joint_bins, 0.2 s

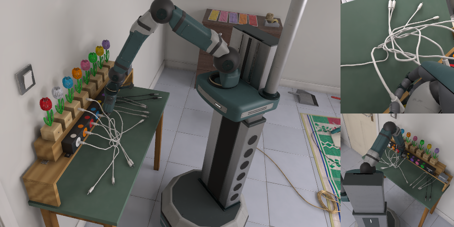R joints 32 51 103 8 -94, 496 -318 160, -8 -66 -75, 54 60 -59, 1, tips 18 34 106, 20 56 108, 7 45 63. Torso joints 730. Base. Camera 877 855 1040, -44 -68 -59, -86 50 7

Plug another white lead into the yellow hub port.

128 129 124 135 126 0 128 128 128 128 128 128 128 128 128 128 128 128 128
